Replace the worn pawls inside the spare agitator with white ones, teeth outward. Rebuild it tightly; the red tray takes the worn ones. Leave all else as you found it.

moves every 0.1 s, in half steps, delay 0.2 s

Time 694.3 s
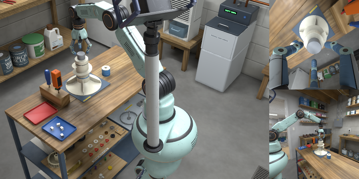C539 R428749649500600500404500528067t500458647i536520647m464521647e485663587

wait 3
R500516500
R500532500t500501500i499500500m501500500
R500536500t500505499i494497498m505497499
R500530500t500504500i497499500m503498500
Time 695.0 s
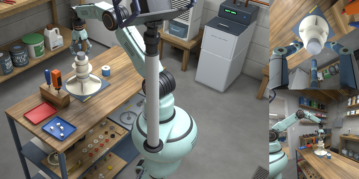C539 R428751649500600500404500528067t500458647i536520647m464521647e484663587

R501516498t500505499i493496499m506496499
R500504500t500500501i501501500m500500501
R500500500t500499500i501501500m499501500
Rt500505500i496498500m504498500
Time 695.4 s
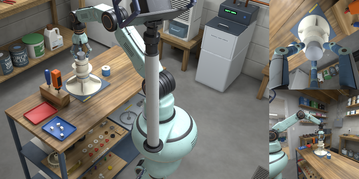C539 R428756649500600500404500528056t500463646i531518646m469518646e484665588

Ri496498500m504498500
Rt500505499i495497499m506497499
Rt500504500i497498500m503498500
Rt500504500i497498500m504498500
Ri497498501m503498501
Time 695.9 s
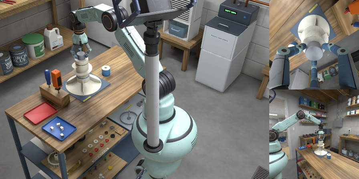C539 R428756649500600500404500528049t500467646i528517646m472517646e484665588

Rt500499500i501500500m504498500
Rt500504499i495497498m505497498
Rt500510497i488493495m511493495
Rt500515495i483491493m515491493
hold
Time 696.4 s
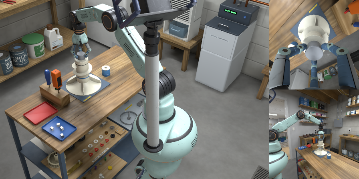C539 R428756649500600500404500528045t500469647i527515646m475515647e484665588

hold
R500486500t500512496
R500468500i485491494
R500454500
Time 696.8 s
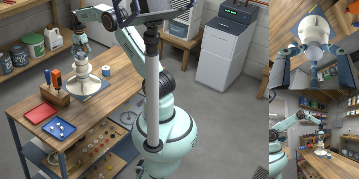C539 R428756649500600500404500528042t500471646i526515646m476515646e484665588

R506448496
R527448479
R548458460
R561500450
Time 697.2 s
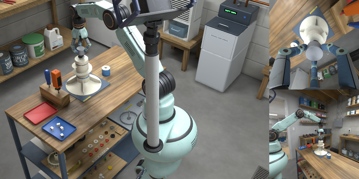C539 R429746648500600500404500528042t500471646i526515646m476515646e485662586

R564548447
R557578453
R551588457
R545594461
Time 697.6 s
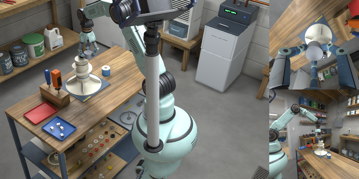C539 R442750637499600500404499528042t500471646i526515646m476515646e493650578

R545594463
R544596464
R542596464
R541596465
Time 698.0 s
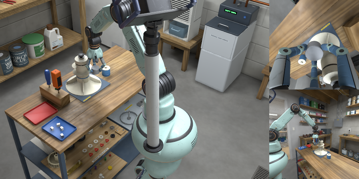C539 R452770628500600500404500528042t500471646i526515646m476515646e494649578

R540596467
R533596475
R524592480
R514576488
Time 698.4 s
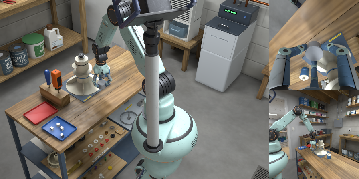C539 R461792621500600500404500528042t500471646i526515646m476515646e491654583

R506556496
R501536498
R500522500t500509497i488493496m510493496
R500510500t500503499i496498499m504498499
